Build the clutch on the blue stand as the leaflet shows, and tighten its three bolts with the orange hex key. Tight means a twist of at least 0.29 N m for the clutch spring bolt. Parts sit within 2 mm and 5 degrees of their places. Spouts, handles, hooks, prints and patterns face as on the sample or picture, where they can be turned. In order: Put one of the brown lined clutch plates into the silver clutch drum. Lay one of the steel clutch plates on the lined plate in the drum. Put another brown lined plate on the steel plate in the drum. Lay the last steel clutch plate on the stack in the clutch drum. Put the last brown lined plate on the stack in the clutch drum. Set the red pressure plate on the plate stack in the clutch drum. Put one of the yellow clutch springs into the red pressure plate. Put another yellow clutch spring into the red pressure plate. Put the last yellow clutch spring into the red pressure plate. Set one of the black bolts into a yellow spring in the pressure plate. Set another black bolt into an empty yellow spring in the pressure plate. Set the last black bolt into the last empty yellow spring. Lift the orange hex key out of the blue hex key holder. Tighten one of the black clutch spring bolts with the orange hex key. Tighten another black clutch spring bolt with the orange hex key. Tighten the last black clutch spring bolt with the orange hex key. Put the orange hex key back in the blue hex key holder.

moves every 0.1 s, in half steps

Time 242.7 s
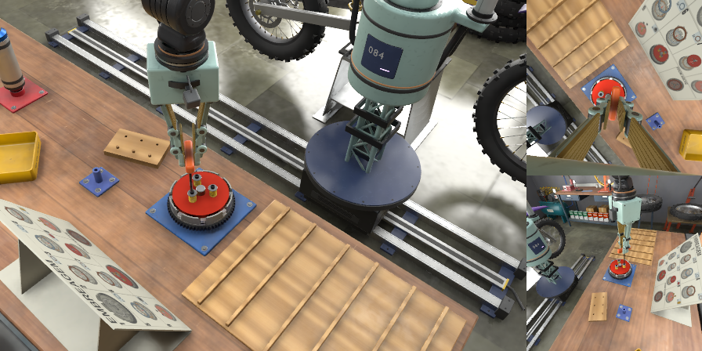C548 R477686427500600500402500478016e545543505

R500500500500416500500
R498500499500416500500
R498500499500416500500
R498500499500416500500
R500500500502416501500
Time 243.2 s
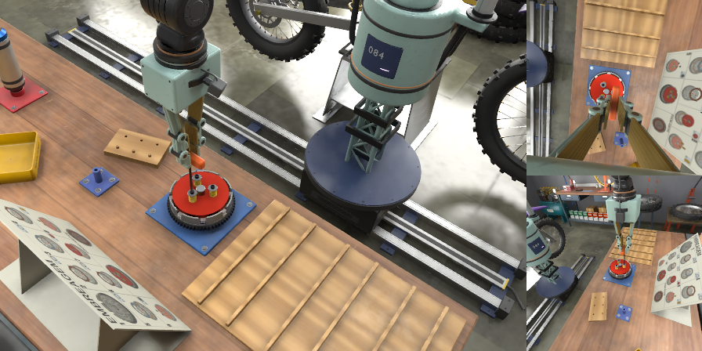C548 R477686427500600499444499417016e544544505

R500500500502416501500
R500500500500416500500
R500500500500416500500
R500500500500416500500
R501498498500416500500
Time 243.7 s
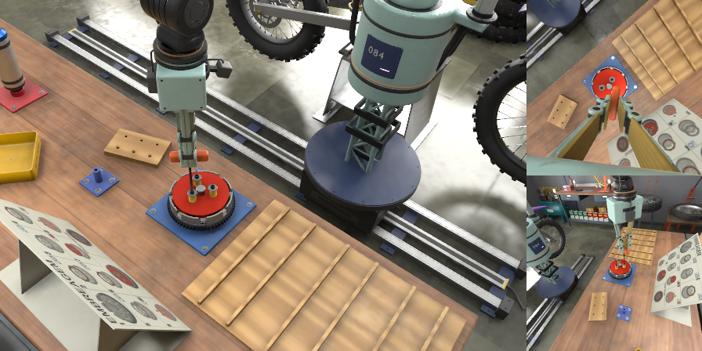C548 R477686427500600500517500401016e545544505

R501500498500416500500
R500500500500416500500
R500500500500416500500
R500500500500416500500
R501500498500416500500
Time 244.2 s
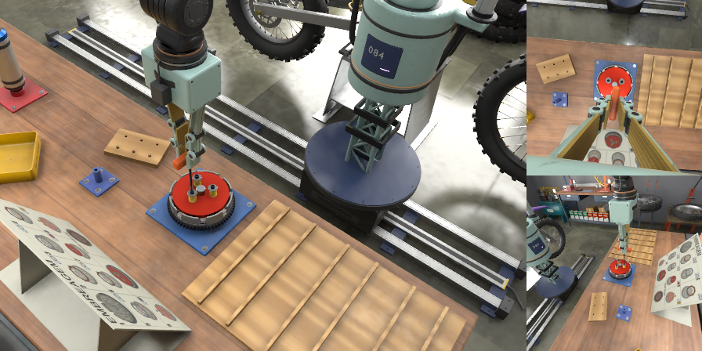C548 R477686427500600500580500440016e544544505

R500500500502416501500
R502500501502416501500
R502500501500416500500
R500500500500416500500
R500500500500416500500
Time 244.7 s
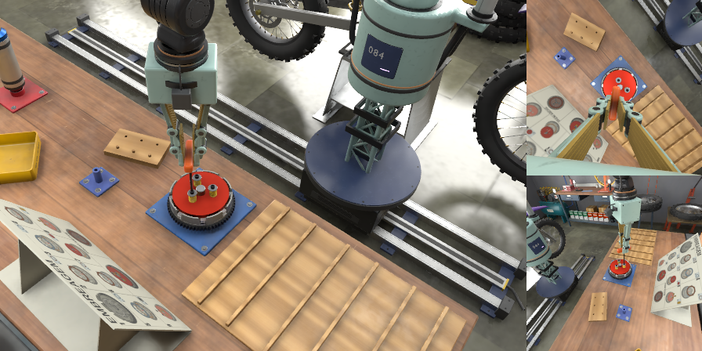C548 R477686427500600500599500511016e545544505

R501500498500416500500
R502500501500416500500
R502500501500416500500
R500500500500416500500
R500500500500416500500
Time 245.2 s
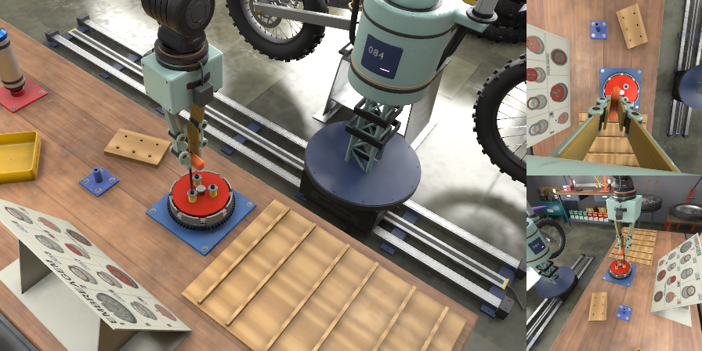C548 R477686427500600500564500576016e545544505

R500500500500416500500
R500500500500416500500
R500498500500416500500
R499500502500420500500
R500506503500446500500
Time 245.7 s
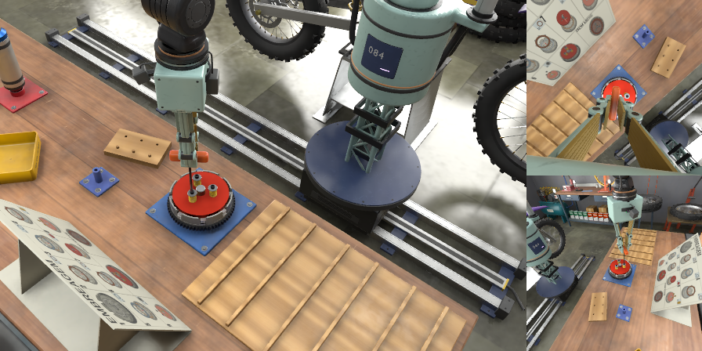C548 R477686427500600500495500600016e545544505

R500510500
R500508500500496500500
hold
hold
hold
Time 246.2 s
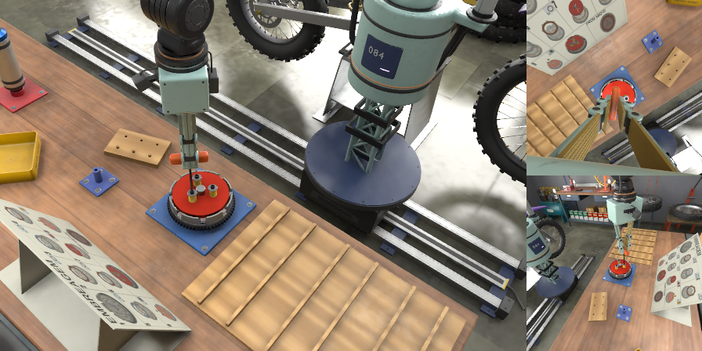C548 R478688427500600500485500599016e544544504

R500500500500534500500
R500500497500568500500
R500500497500584500500
R498500499499582502500
R500500500499584502500
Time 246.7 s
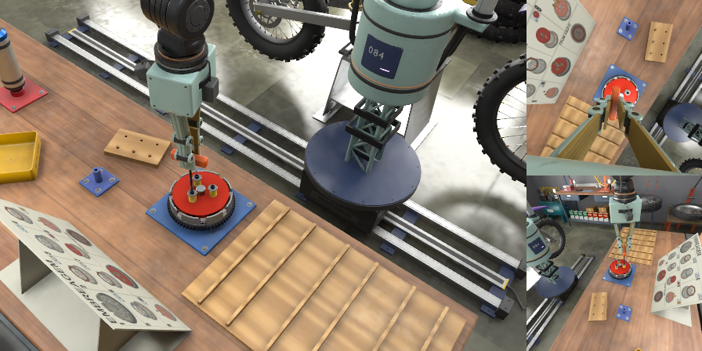C548 R478688427500600501537499593016e544545504

R500500500499584502500
R498500499500584500500
R498500499500584500500
R498500499499584502500
R500502500499584502500
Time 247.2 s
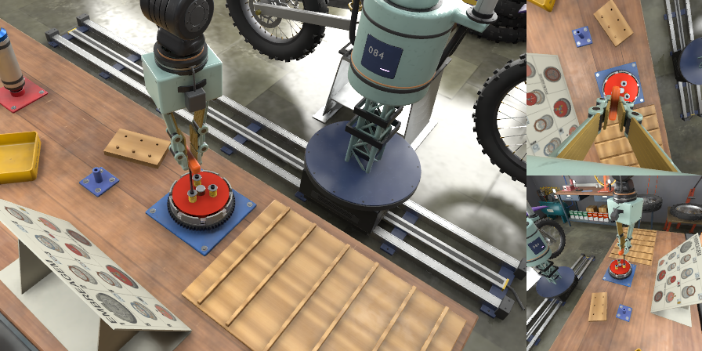C548 R477688427500600500591500542016e544545504

R498502499499584502500
R498502499500584500500
R498502499499584502500
R500502500499584502500
R500504500497584500500
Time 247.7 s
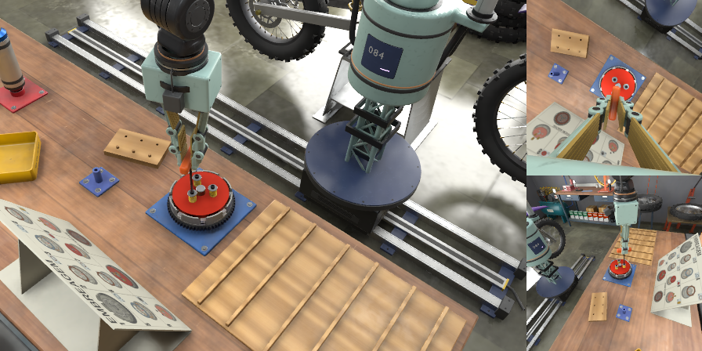C548 R477688427500600500595500468016e544545504

R498504499497584500500
R498504499498586499500
R498504499500586500500
R500504500499584502500
R500504500499584502500
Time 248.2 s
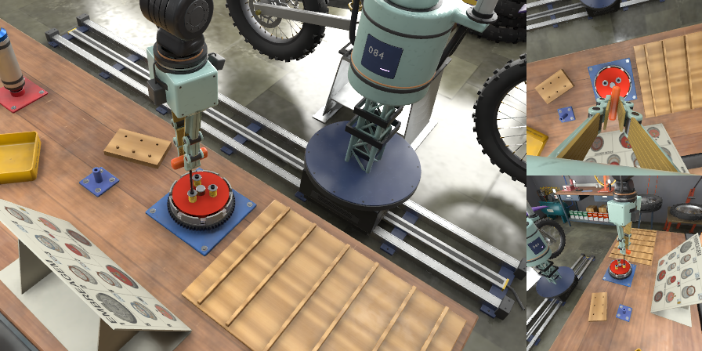C548 R477688427500600500546500411016e544545504

R500504500497584500500
R498504499498584499500
R500504500497584500500
R500504500499584502500
R500504500499584502500
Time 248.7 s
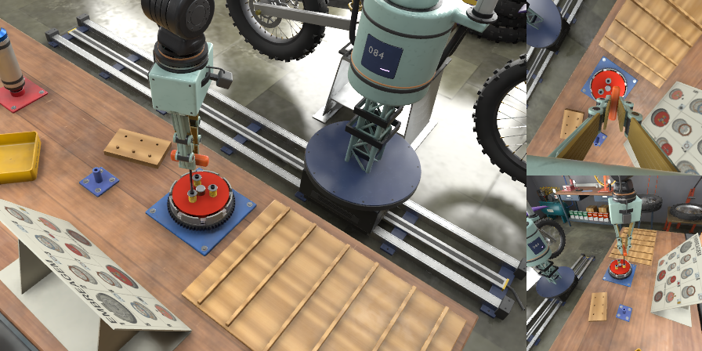C548 R477688427499600500473500404016e544544504

R498504499498584499500
R498504499498584499500
R500504500497584500500
R500504500499584502500
R500504500499584502500
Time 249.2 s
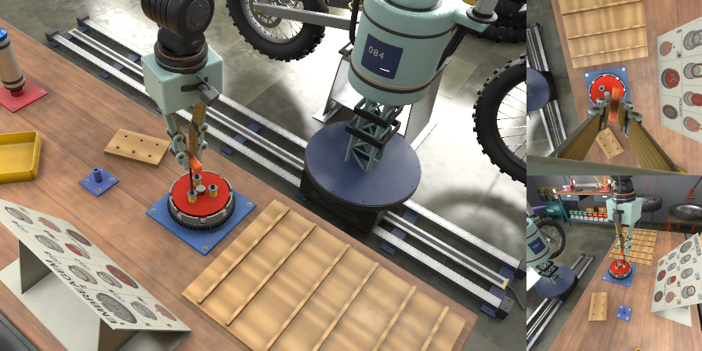C548 R477688427500600500414500449016e544544504

R498504499500586500500
R500504500497586500500
R500504500499584502500
R500504500499584502500
R500504497500580500500
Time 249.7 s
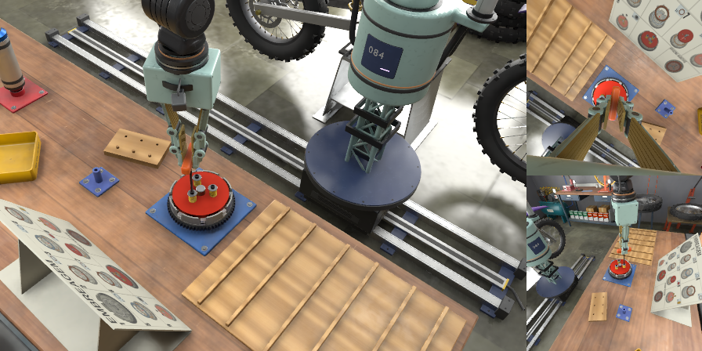C548 R477688427500600500403500522016e544544504

R500504500499554502500
hold
hold
R498504499500500500500
hold
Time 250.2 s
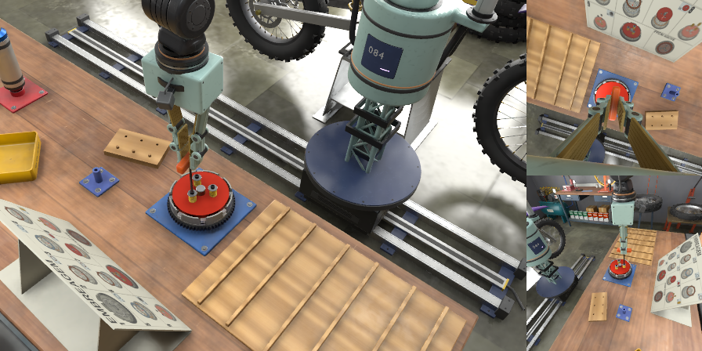C548 R477688427500600500411500545016e544544504

R498502499
R498498499
R498492499499494502500
R500490500499468502500
R500492500499438502500
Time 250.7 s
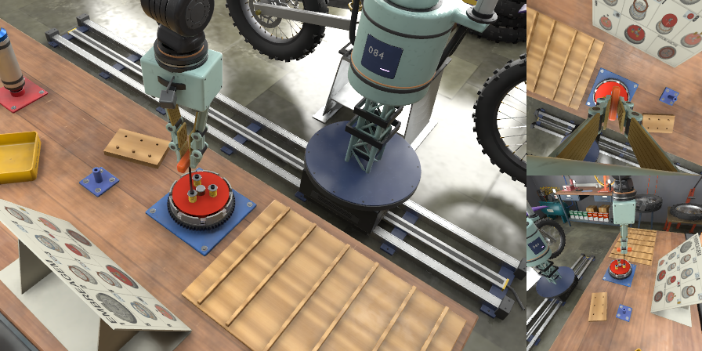C548 R477687427500600500405500532016e545544505

R500498500499420502500
R498500499500416500500
R500500500501416498500
R500500500501418498500
R498500499500418500500
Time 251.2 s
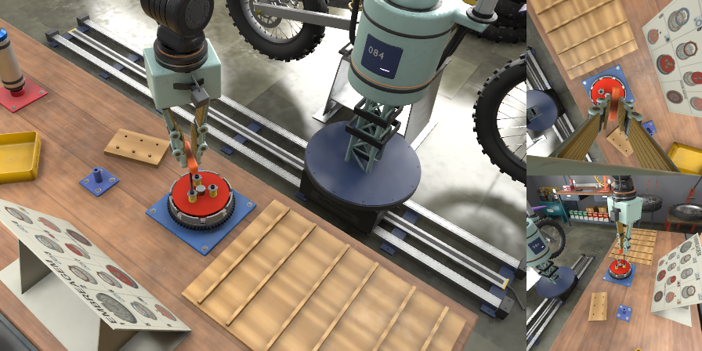C548 R477687427500600500409500459016e545544505

R497500500500416500500
R500500500500416500500
R500500500500416500500
R500500500500416500500
R500500500500416500500
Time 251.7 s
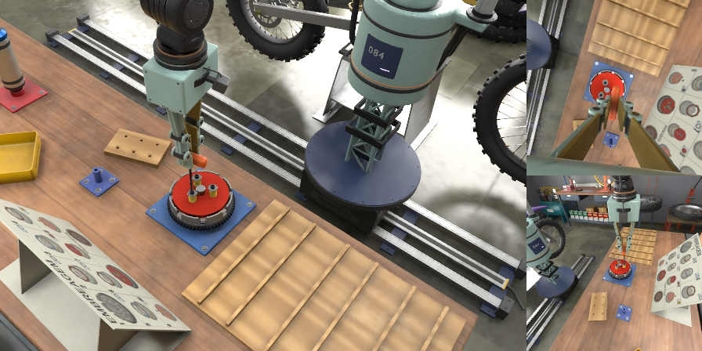C548 R477687427500600500462500407016e544544505

R500500500500416500500
R500498500500416500500
R498500499500416500500
R501500498500416500500
R501500498500416500500
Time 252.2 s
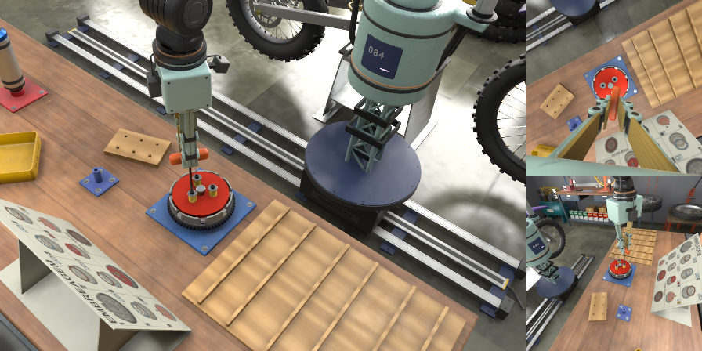C548 R477687427500600500536500407016e544544505

R500500500500416500500
R500500500500416500500
R500502500500416500500
R501500498499416502500
R500500500499416502500
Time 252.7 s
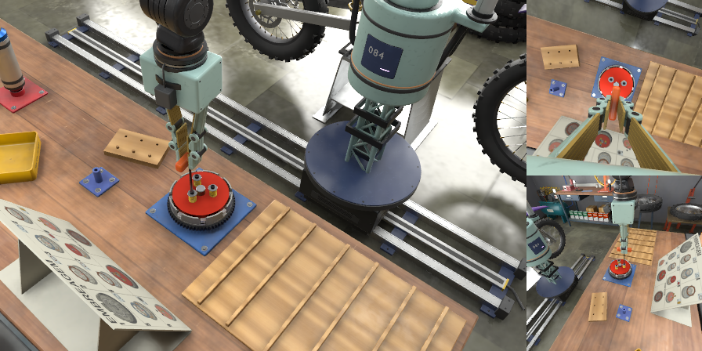C548 R477687427500600500590500457016e544544505

R502498501500416500500
R500500500500416500500
R501500498500416500500
R500500500500416500500
R500500500502416501500
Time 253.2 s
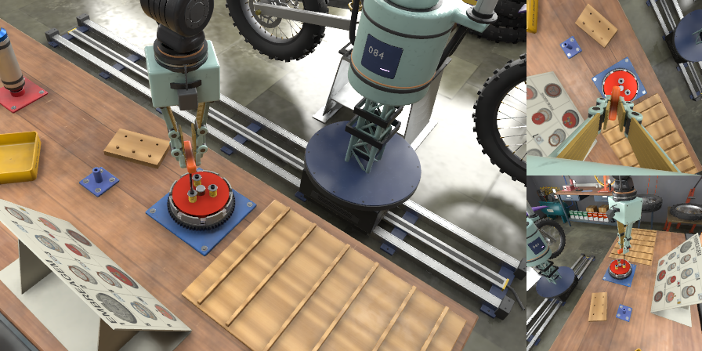C548 R477687427500600500595500531016e544544505

R500500500500416500500
R502500501500416500500
R502500501500416500500
R502500501500416500500
R500500500500416500500
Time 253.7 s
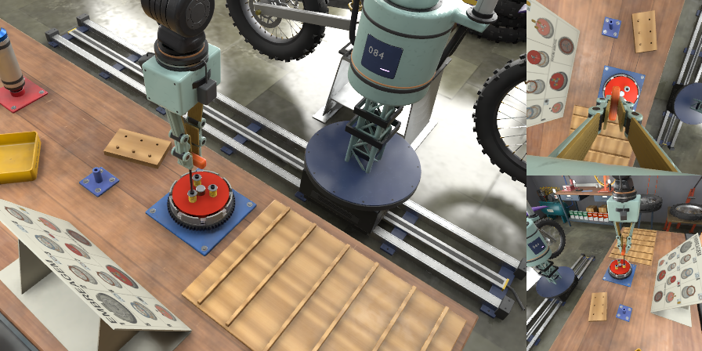C548 R478687427500600500547500588016e545544505

R500500500500416500500
R500500500500416500500
R500500500500418500500
R499504502500442500500
R500508500
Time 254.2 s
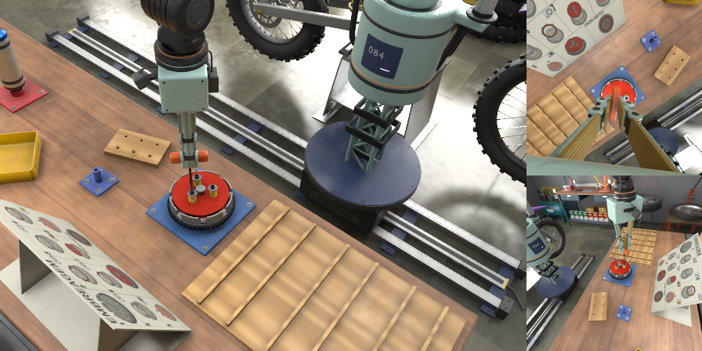C548 R477687427500600500486500599016e545544504

R500510500500496500500
R500504500499500502500
hold
hold
R498502499500534500500
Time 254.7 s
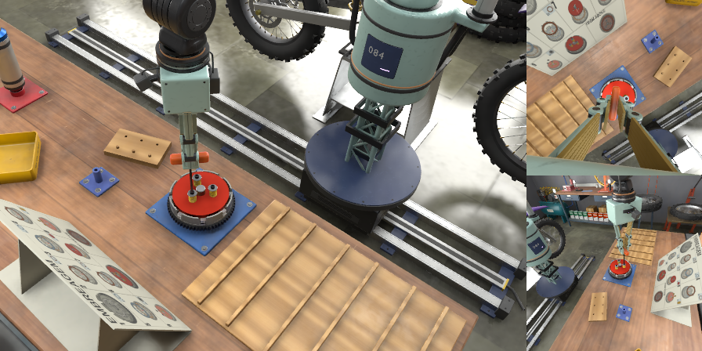C548 R478688427500600500487500599016e545544504

R498502499500566500500
R498502499500584500500
R498502499500584500500
R500502497500584500500
R500502500499584502500
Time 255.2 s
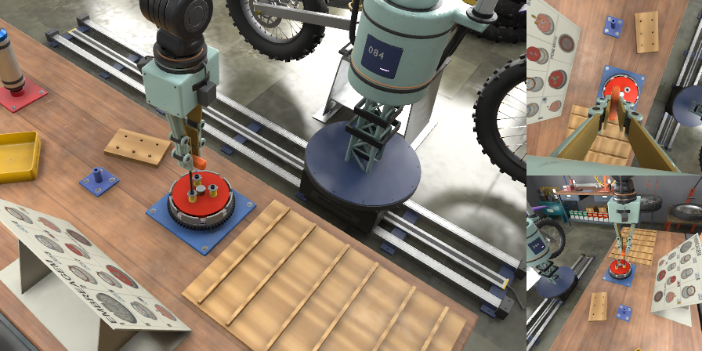C548 R477688427500600500557499582016e544545504

R500502500499584502500
R500502500499584502500
R498502499500584500500
R498502499500584500500
R498502499500584500500
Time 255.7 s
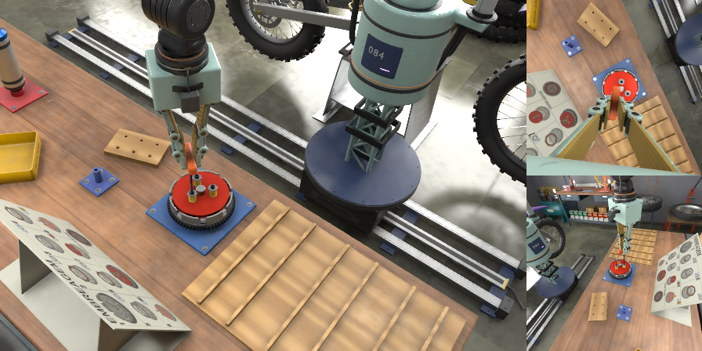C548 R477688427500600500598500520016e544545504

R498502499500584500500
R498504499500584500500
R500504500499584502500
R500504500499584502500
R500504500499584502500
